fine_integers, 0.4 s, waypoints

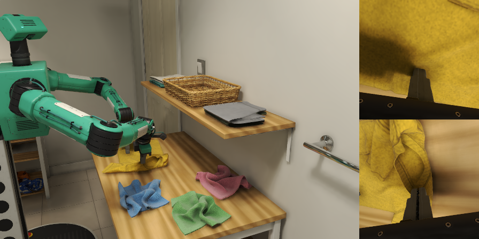R 516 -200 54, 1 33 -94, 0 -94 -33, 2. L 492 33 14, 0 -1 -100, 0 -100 1, 0. Base. Camera 192 -1525 679, 35 89 -30, 93 -37 -2
51567,-19954,5400,-28083,71,-77,202,49167,3278,1439,31338,9,-36,0,0,0,0

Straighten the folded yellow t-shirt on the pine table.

51350,-21720,4927,-26687,68,-101,102,49154,3287,1287,31357,11,-49,25,-9,1,-1
